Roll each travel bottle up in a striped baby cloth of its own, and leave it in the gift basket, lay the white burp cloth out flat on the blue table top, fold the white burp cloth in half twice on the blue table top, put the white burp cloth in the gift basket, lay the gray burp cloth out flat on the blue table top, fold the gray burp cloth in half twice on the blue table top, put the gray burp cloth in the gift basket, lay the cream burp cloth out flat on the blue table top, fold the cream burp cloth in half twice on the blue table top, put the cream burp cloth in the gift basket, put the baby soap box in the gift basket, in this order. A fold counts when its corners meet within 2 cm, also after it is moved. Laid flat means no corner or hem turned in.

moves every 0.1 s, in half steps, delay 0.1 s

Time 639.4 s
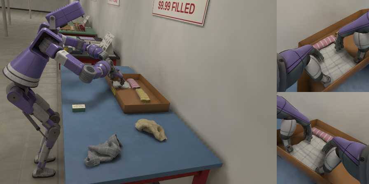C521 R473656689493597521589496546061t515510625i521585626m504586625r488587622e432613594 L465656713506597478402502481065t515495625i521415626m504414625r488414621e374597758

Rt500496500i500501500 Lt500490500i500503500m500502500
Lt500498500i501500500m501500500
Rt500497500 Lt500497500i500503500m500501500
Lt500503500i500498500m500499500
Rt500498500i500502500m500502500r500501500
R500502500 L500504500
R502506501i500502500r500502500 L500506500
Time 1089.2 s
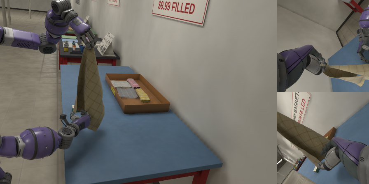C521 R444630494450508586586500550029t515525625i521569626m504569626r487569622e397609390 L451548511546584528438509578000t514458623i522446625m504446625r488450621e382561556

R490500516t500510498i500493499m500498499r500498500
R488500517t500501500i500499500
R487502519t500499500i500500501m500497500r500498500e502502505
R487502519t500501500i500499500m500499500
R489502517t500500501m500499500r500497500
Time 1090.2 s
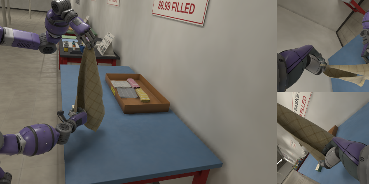C521 R439631502450508586586500550014t515534624i521561625m504565625r487561622e396611393 L451548511546584528438509578000t514458623i522446625m504446625r488450621e382561556

Rt500502500i500496500m500496500r500495500
Rt500502501i500496500m500495500r500495500
Rt500504500i500495500m500494500
Rt500504500i500495500m500495500r500494500
Rt500505500i500495500m500495500r500495500
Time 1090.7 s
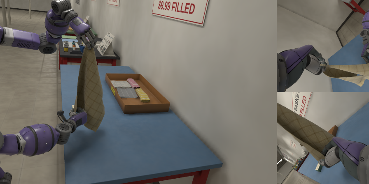C521 R439631502450508586586500550006t515537624i521557625m504558626r487556622e396611393 L451548511546584528438509578000t514458623i522446625m504446625r488450621e382561556

Ri500495500m500495500
Rt500504500i500495500m500495500r500495500
Rt500506500i500494499m500494500r500495500
Rt500507499i500494498m500494499
Rt500506499i499496499m500498499
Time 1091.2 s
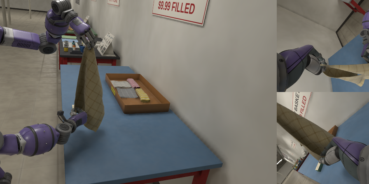C521 R439631502450508586586500550000t515539626i522552626m504552627r487547622e396611393 L451548511546584528438509578000t514458623i522446625m504446625r488450621e382561556

Rt500511496i499492497m500496497
Rt501518494i498488496m500494497
Rt502521491i498486494m500493496
hold
hold
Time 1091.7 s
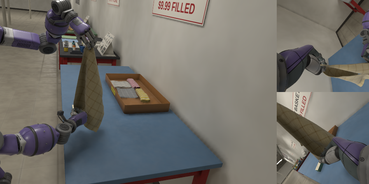C521 R439631502450508586586500550000t515540625i520550626m503550625r487547622e396611393 L451548511546584528438509578000t514458623i522446625m504446625r488450621e382561556

hold
hold
hold
hold
hold
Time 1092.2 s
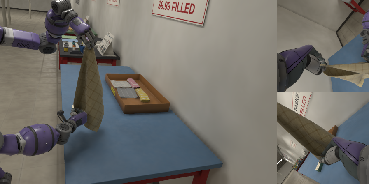C521 R439631502450508586586500550000t515540625i520551626m503550625r487547622e396611393 L451548511546584528438509578000t514458623i522446625m504446625r488450621e382561556

hold
hold
hold
hold
hold
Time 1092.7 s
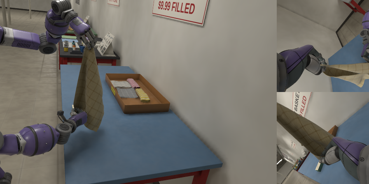C521 R439631502450508586586500550000t515540625i520551626m503550625r487547622e396611393 L451548511546584528438509578000t514458623i522446625m504446625r488450621e382561556

hold
hold
hold
hold
hold
hold
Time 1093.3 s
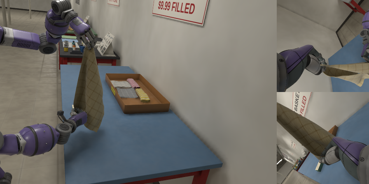C521 R439631502450508586586500550000t515540625i520551626m503550625r487547622e396611393 L451548511546584528438509578000t514458623i522446625m504446625r488450621e382561556

hold
R503498497497498501500 L497500503499496502500
R505494491496496501500 L495500507497492503500
R511490483492494499500 L494498511494488504500
R513488477489494496500 L491500514494486506500
R517484472484492496500 L488500517493482508500
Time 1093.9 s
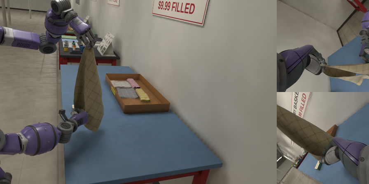C521 R440629498447513584585502553000t515540625i520551626m503550625r487547622e400607389 L450548513542587528432509573000t514458623i522446625m504446625r488450621e382560556

R517482470482490496500 L487502519490478509500
R518480468482490496500 L486500521488478510500
R516478468481490493500 L485502522488478510500
R516474468479492492500 L484502522487478512500
R514474467479492492500 L484502522488478510500e485488518
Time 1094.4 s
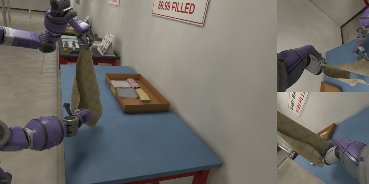C521 R444624490442529576580507559000t515540625i520552626m503550625r487547622e411594380 L445548519528593526418509557000t514458623i522446625m504446625r488450621e380560558

R514472467480492491500e534440472 L484504522486480510500e476482525
R513470469481492489500e530442475 L483504524484480509500e477488523
R515468471481492489500e527444478 L483504524483480511500e477490522
R512472472481492489500m501495498 L484508522483482511500e475490523
R512466472479492488500 L484506522484482509500e475494521
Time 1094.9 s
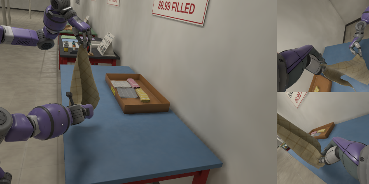C521 R448617481440547565577511563000t515541625i520552626m503549625r487547622e418580373 L441550524515598516409508540000t514458623i522446625m504446625r488450621e374556564

R510466472479494488500 L484508522484482509500e477502515
R510464472479496488500 L482510521483482511500e475498516
R510462472479496488500 L482510519481480510500e469492521
R508462473478496490500 L482514519482482508500e472500519
R508458473478498490500 L482514519482482508500e473510516
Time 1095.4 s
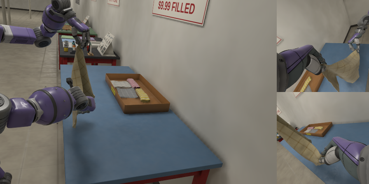C521 R451608473444565551576515563000t515541625i520552626m503549625r487547622e421567369 L436553529505600502403505523000t514458623i522446625m504446625r488450621e367556569

R505458474479498488500 L481516517482482508500
R503454474479498488500 L481518517480482508500
R501456475479500488500 L482524515479484510500
R500452477479500488500 L481524517479484510500
R499450478479500488500 L480526514481484510500
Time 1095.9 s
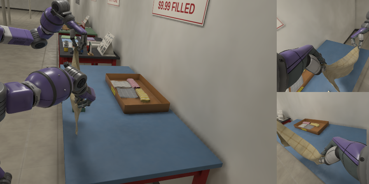C521 R452597466452579537578519560000t515541625i520552626m503549625r487547622e422557366 L430558533498599484400499507000t514458623i522446625m504446625r488450621e360560572

R497448480478502490500 L479528511483482511500
R494448483478502490500 L478530507483482511500
R491446484480502491500 L479532505483484513500
R490444486480504491500 L479536505483484513500
R488444485480504491500 L478538503483484513500
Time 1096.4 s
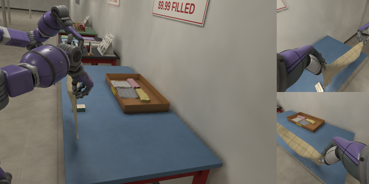C521 R450584461461589523581522554000t515541625i520552626m503549625r487547622e423549366 L425566534492594468401489492000t514458623i522446625m504446625r488450621e352565574

R488452487481502493500 L480536501485486512500
R489458490485502495500 L483534500488488510500
R491468495489502496500e506474506 L487526500491492507500
R492478497492502497500 L490516498494494504500
R496488499 L494508500
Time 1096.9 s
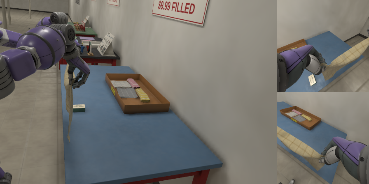C521 R448574458466593512584524549000t515541625i520552626m503549625r487547622e425543368 L420574534488590457403480484000t514458623i522446625m504446625r488450621e345568575

hold
hold
R500500500
hold
hold
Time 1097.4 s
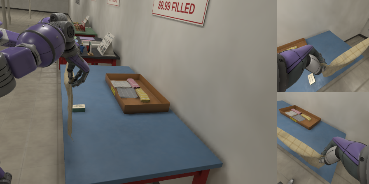C521 R448574458466593512584524549000t515541625i520552626m503549625r487547622e425542369 L420574534488590457403480484000t514458623i522446625m504446625r488450621e345569575

hold
hold
hold
hold
hold
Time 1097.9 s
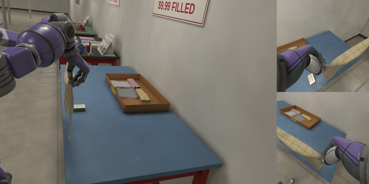C521 R448574458466593512584524549000t515541625i520552626m503549625r487547622e425542369 L420574534488590457403480484000t514458623i522446625m504446625r488450621e345569575

hold
hold
hold
hold
hold
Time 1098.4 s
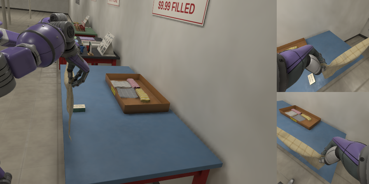C521 R448574458466593512584524549000t515541625i520552626m503549625r487547622e425542369 L420574534488590457403480484000t514458623i522446625m504446625r488450621e345569575

hold
hold
hold
hold
hold
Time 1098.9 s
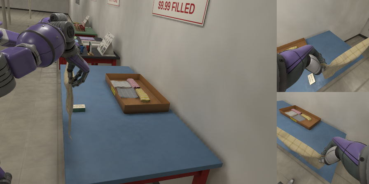C521 R448574458466593512584524549000t515541625i520552626m503549625r487547622e425542369 L420574534488590457403480484000t514458623i522446625m504446625r488450621e345569575

hold
hold
hold
hold
hold
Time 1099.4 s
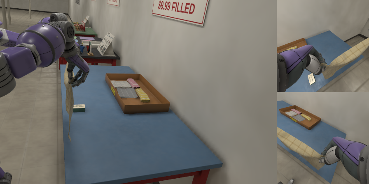C521 R448574458466593512584524549000t515541625i520552626m503549625r487547622e425542369 L420574534488590457403480484000t514458623i522446625m504446625r488450621e345569575

hold
R495500496499500502500 L496502499499500502500
R489502494497500503500 L489504496500500506500
R482504491495500507500 L481504493498500510500
R476506489495500509500 L476504491500500513500
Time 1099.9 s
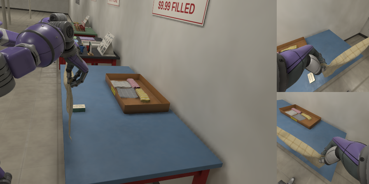C521 R446574457464593510583527549000t515541625i520552626m503549625r487547622e425542368 L418574533485589457404476484000t514458623i522446625m504446625r488450621e344568575

R469506485493500512500 L468506488499500515500
R466506483493500514500 L464506487498500516500
R464506483491500514500 L462508486498502518500
R464508483491500514500 L462508486499502519500
R464508483491500514500 L462508486500502517500e489484507
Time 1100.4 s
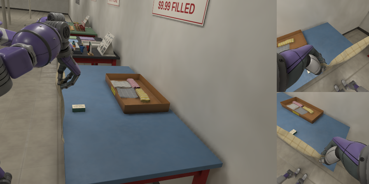C521 R435576452452588504579541546000t515541625i520552626m503549625r487547622e424542367 L407576529470585456409461485000t514458623i522446625m504446625r488450621e343567576

R464508483493500514500 L462506486500500517500e483476511
R468506484493500512500 L465506490498500516500e487480508
R473506486494500511500 L471506492499500515500
R480504491495500507500 L479504492498500510500
R485504495496500505500 L485504495499500508500e494490504
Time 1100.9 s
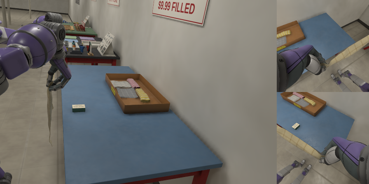C521 R428577448445583500575550543000t515541625i520552626m503549625r487547622e423543365 L400578527461581456414450485000t514458623i522446625m504445625r488450621e340564577

R492502497499500504500
hold
hold
hold
hold
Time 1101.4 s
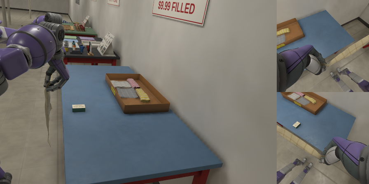C521 R427577448443582499574551543000t515541625i520552626m503549625r487547622e423543365 L398578526459580455415449485000t514458623i522446625m504445625r488450621e340562578

R500510500499500502500e505512504 L500510500
R502526501e512540507 L502526501499500502500e505524504
R502542501499500504500e521566508 L502542501499500504500e510542508
R502552501e523580508 L502550501e511554510
R500554500e521582508 L500554500e507554511
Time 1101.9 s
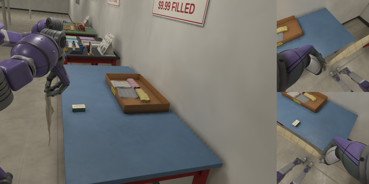C521 R428587448442581499573553543000t515541625i520552626m503549625r487547622e426555366 L399588527458579455416447486000t514458623i522446625m504445625r488450621e341570579

R498550499e517576506 L498550499e505552510
R498544499e515566505 L498544499e505548508
R500540500e515562505 L500540500e508546507
R500540500e514560507 L500540500e506544506
R500536500e512554507 L500536500e506542506
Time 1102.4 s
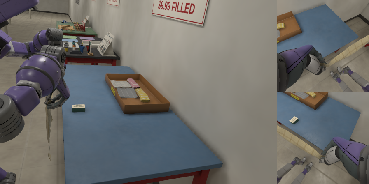C521 R427598448442581499573553543000t515541625i520552626m503549625r487547622e430573367 L399598526458579455416447486000t514458623i522446625m504445625r488450621e342583581

R498538499e512556507 L498538499e504542506
R498536499501498498500e512554509 L500536500501502498500e504540506
R500536500e512556509 L500536500e504542506
R500526500501500498500e513552511 L500526500e509538505
R500514500e511538510 L498514499e507524505
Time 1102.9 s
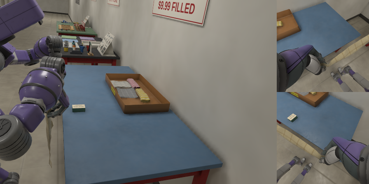C521 R427608448443582499574552543000t515541625i520552626m503549625r487547622e433588369 L399608526459579456416448486000t514458623i522446625m504445625r488450621e344594583

Re506516506 L500504500501500498500e501508503
L500500500e498500499
hold
hold
hold
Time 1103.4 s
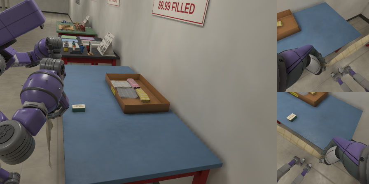C521 R427608448443582499574552543000t515541625i520552626m503549625r487547622e434589370 L398608526459580456415449486000t514458623i522446625m504445625r488450621e344595583

hold
R500508500501500498500 L500506500
R500514500501500496500 L500514500501500498500
R501522498501500496500 L500522500499498496500
R501530498501500496500 L502528501499498496500
R502536501504500495500 L502536501500500494500
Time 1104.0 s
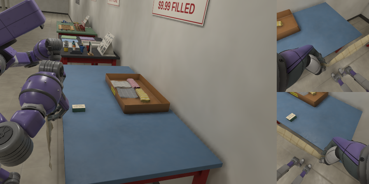C521 R427611448445583500575550544000t515541625i520552626m503549625r487547622e432591368 L399611526461581455414450485000t514458623i522446625m504445625r488450621e341595583

R504542501505500493500 L504542501502500494500
R506544500503500492500 L505544504502500494500
R508544503502500494500 L507542505500500494500
R509544503504500495500 L509542505500500494500
R511544504 L511542504
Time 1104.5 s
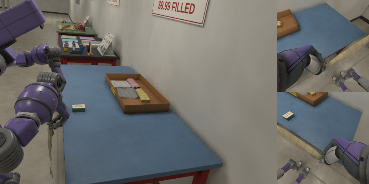C521 R429623448450586502578544545000t515541625i520552626m503549625r487547622e427595364 L400623527466583456412456485000t514458623i522446625m504445625r488450621e334596582

R515540505501500496500 L513540505501500496500
R519538507501500496500 L517540506502500494500
R521536508501500496500 L520538509
R524536511501500496500 L524536509499500497500
R529532513 L530532511
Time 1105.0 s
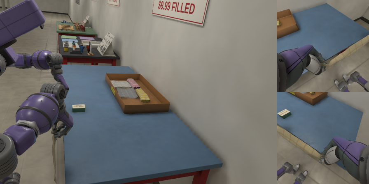C521 R434634450452588503579541546000t515541625i520552626m503549625r487547622e426599364 L405634529468584457410458486000t514458623i522446625m504445625r488450621e334601581

R531528513500500500500 L533528514
R535522515499500502500 L535522515502498501500
R537518516 L537518516501498503500
R539516514499500502500 L539516516501500504500
R539516514 L539514516
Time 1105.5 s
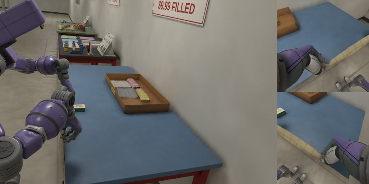C521 R443639454451587503578542546000t515541625i520552626m503549625r487547622e429603370 L414639533467584456411457485000t514458623i522446625m504445625r488450621e341607579

R539514516499500502500 L539514516499500502500
R539514516 L539514516
R539514516 L539516516
R539514516 L539514516
R539514516 L537514516501500498500
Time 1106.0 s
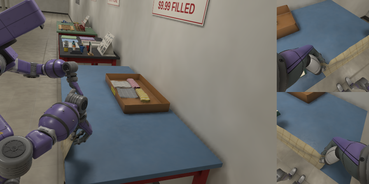C521 R454643458450586503577544546000t515541625i520552626m503549625r487547622e433606376 L425643537466583456412456486000t514458623i522446625m504445625r488450621e350612576

R539512516 L537512516
R539512516501502496500 L539514516501500496500
R539514516 L541514517
R539514514501500496500 L539514516501500496500
R539512516501500496500 L539510514501500496500
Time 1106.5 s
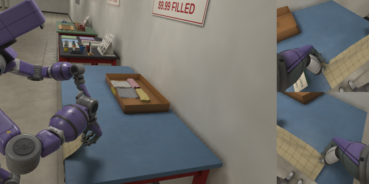C521 R463646462451587503578542546000t515541625i520552626m503549625r487547622e436608383 L434647541467584456411457485000t514458623i522446625m504445625r488450621e357614573

R539510516501500496500 L539512516501500496500
R537512516501500496500 L539512516501500496500
R539512516501500496500 L539512516501498496500
R539512514502500494500 L537512516502498494500
R539512516504500495500 L539512516500500494500
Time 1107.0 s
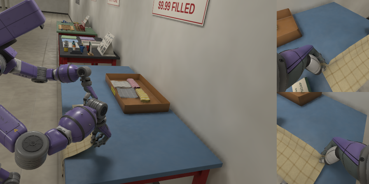C521 R475650467454589505579539547000t515541625i520552626m503549625r487547622e438609390 L446650546470585457409461485000t514458623i522446625m504445625r488450621e365615570

R537512516504500495500 L539512516500500494500
R535510515502500494500 L535512515502500494500
R530510511502500494500 L529508513502500494500
R523508508 L523506508
R515504505 L515504505
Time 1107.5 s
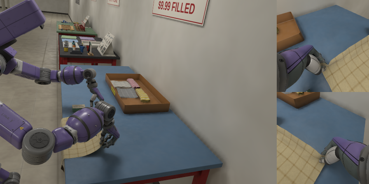C521 R483652470457590506581535548000t515541625i520552626m503549625r487547622e440610395 L454653549474587457408465485000t514458623i522446625m504446625r488450621e371615567

L508502503501500498500
R502500501
R500500500
hold
hold
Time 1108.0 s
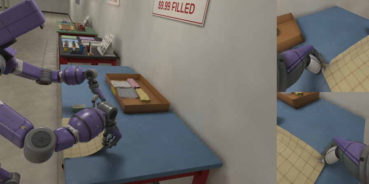C521 R484653471457590507581535548000t515541625i520552626m503549625r487547622e440610396 L455653550475587458407465485000t514458623i522446625m504446625r488450621e371615567

hold
hold
hold
hold
hold
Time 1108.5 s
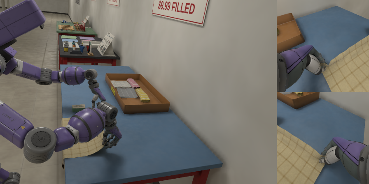C521 R484653471457590507581535548000t515541625i520552626m503549625r487547622e440610396 L455653550475587458407465485000t514458623i522446625m504446625r488450621e371615567

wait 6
R504502501501500498500 L504502501
R506502502e503494499 L506502502
R509504503501500498500 L509504503501500498500
R513502505 L512504507
R514506507503500499500 L514506507501500496500
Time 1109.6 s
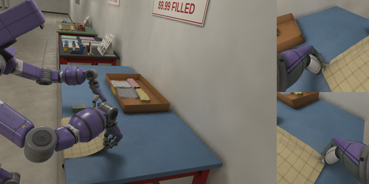C521 R487653472459591507581533548000t515541625i520552626m503549625r487547622e441609397 L458654551476587458407466484000t514458623i522446625m504446625r488450621e373615566

R516506508503500497500 L517506506
R516508508501500496500 L519506507499500496500
R519506507501500496500 L519504507
R517506506 L516504508501500496500
R515504505501500496500 L515504505
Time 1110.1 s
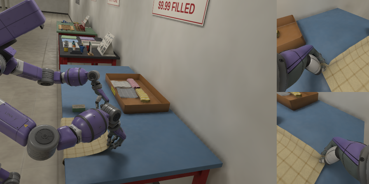C521 R491655473461591509582531548000t515541625i520552626m503549625r487547622e441609400 L462655553478588458406469485000t514458623i522446625m504446625r488450621e376615565

R511504504 L511504504501500498500
R508502503 L508504503
R504502501
L502500501501500498500
hold
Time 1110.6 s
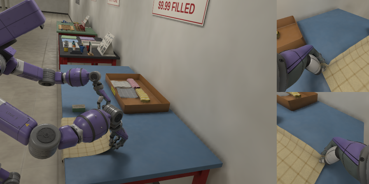C521 R493656474462592509582529549000t515541625i520552626m503549625r487547622e442609401 L464656553479589458406470484000t514458623i522446625m504446625r488450621e377615564

hold
hold
hold
hold
hold
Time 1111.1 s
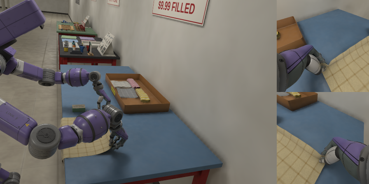C521 R493656474462592509582529549000t515541625i520552626m503549625r487547622e442609401 L464656553479589459406471484000t514458623i522446625m504446625r488450621e377615564

hold
hold
hold
hold
hold
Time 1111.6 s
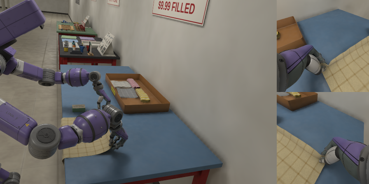C521 R493656474462592509582529549000t515541625i520552626m503549625r487547622e441609401 L464656553479589459406471484000t514458623i522446625m504446625r488450621e377615564

hold
hold
hold
hold
hold
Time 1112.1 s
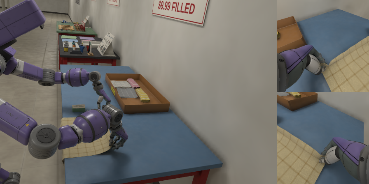C521 R493656474462592509582529548000t515541625i520552626m503549625r487547622e441609401 L464656553479589459406471484000t514458623i522446625m504446625r488450621e377615564

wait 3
R502500501501500498500 L502500501
R506502502 L506502502
R511504506501500498500 L511504504503500499500
R514506507501500496500 L515506505505500498500
R518506509500500494500 L519506507506500496500
R518508509500500494500 L520506509506502494500
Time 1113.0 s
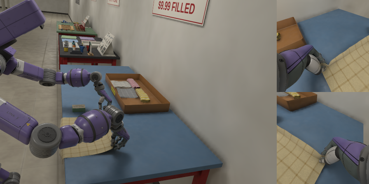C521 R496657475465593509583527549000t515541625i520552626m503549625r487547622e442610403 L467657554481590461405473484000t514458623i522446625m504446625r488450621e379614563

R520508509500500494500 L520508509505502493500
R521508508500498494500 L521508508504500495500
R521506508500498494500 L521508508506500496500
R521508508500500494500 L521508508506500496500
R522508510500500494500 L521508508506502496500
